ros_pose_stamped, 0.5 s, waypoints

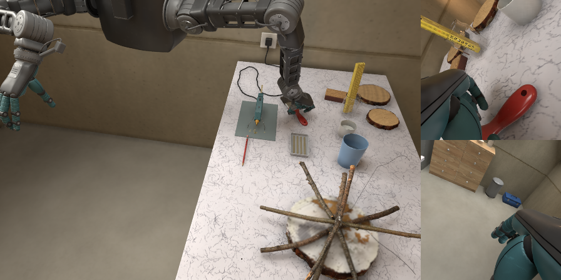R 597 30 355, 4 7 -100, 100 -9 3, 96, tips 15 -12 123, 21 106 124, 4 106 125, -13 107 122. L -155 660 16, -26 -19 -95, 59 -81 0, 24, tips 16 -20 106, 16 -74 108, 6 -43 75, -10 -40 66. Base. Camera 1028 726 870, -68 -29 -67, -39 92 0
right_pose: {position: {x: 0.5970, y: 0.0300, z: 0.3551}, orientation: {x: -0.738, y: -0.673, z: -0.040, w: 0.014}}
right_gripper: {position: 0.0960}
right_thumb: {thumb_x: 0.0150, thumb_y: -0.0120, thumb_z: 0.1231}
right_index: {index_x: 0.0211, index_y: 0.1056, index_z: 0.1242}
right_middle: {middle_x: 0.0040, middle_y: 0.1063, middle_z: 0.1253}
right_ring: {ring_x: -0.0125, ring_y: 0.1067, ring_z: 0.1216}
left_pose: {position: {x: -0.1553, y: 0.6596, z: 0.0159}, orientation: {x: 0.938, y: 0.306, z: -0.156, w: 0.052}}
left_gripper: {position: 0.0241}
left_thumb: {thumb_x: 0.0165, thumb_y: -0.0196, thumb_z: 0.1060}
left_index: {index_x: 0.0164, index_y: -0.0740, index_z: 0.1075}
left_middle: {middle_x: 0.0061, middle_y: -0.0435, middle_z: 0.0746}
left_ring: {ring_x: -0.0096, ring_y: -0.0397, ring_z: 0.0660}
base: {forward: 0.0000, left: 0.0000, turn_left: 0.000}

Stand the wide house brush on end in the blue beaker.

right_pose: {position: {x: 0.5970, y: 0.0299, z: 0.3551}, orientation: {x: -0.738, y: -0.673, z: -0.040, w: 0.014}}
right_thumb: {thumb_x: 0.0149, thumb_y: -0.0120, thumb_z: 0.1231}
left_pose: {position: {x: -0.1554, y: 0.6591, z: -0.0059}, orientation: {x: 0.938, y: 0.306, z: -0.156, w: 0.051}}
left_gripper: {position: 0.0242}
left_thumb: {thumb_x: 0.0165, thumb_y: -0.0196, thumb_z: 0.1059}
left_index: {index_x: 0.0162, index_y: -0.0739, index_z: 0.1076}
left_middle: {middle_x: 0.0063, middle_y: -0.0435, middle_z: 0.0749}
left_ring: {ring_x: -0.0096, ring_y: -0.0396, ring_z: 0.0660}
base: {forward: 0.0000, left: -0.0003, turn_left: 0.000}
